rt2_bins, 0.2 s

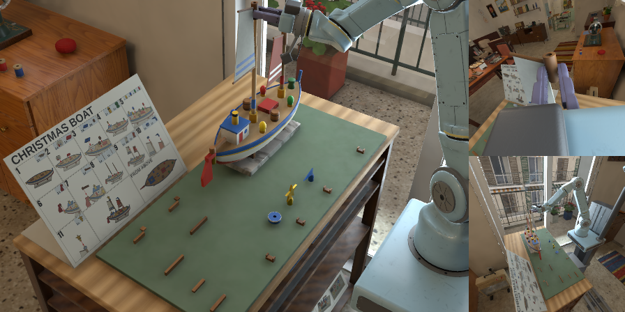R 628 -99 450, 93 36 11, 37 -93 -2, 15. Base. Camera -31 942 1054, 44 -62 -65, -82 -57 0

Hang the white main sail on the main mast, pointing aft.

0 132 118 128 130 119 128 228 128 128 128
